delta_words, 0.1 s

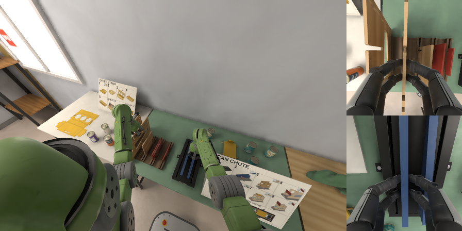R 153 840 402, 1 100 2, -93 0 36, 8, tips 18 -11 147, 18 13 146, -18 12 147, -18 -11 146. L -245 700 499, 7 98 19, 93 0 -36, 0, tips 18 8 146, 18 -8 146, -18 -8 146, -18 8 146. Base. Camera 881, 0 73 68, 100 0 0

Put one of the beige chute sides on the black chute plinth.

R left 1 up 1 tipaway 0 close 8t500518492i500473486m500474487r500526485 L up 1 near 1 tipaway 0 open 1t500482491i500524487m500524487r500476487 B500500500
